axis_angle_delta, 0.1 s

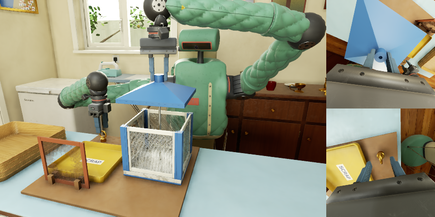R 438 -473 77, 0 0 -100, -98 21 0, 52. L 628 -204 336, 0 0 -100, 0 -100 0, 31. Camera 1340 -159 455, -95 -4 -30, -4 100 -1

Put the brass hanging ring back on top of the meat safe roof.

right position: 0.0 0.0 -2.7; rotation: 0.03 0.05 -1.00 1.3
left position: 0.0 0.0 -3.2; rotation: 0.23 0.97 -0.05 0.1; gripper: 0.0
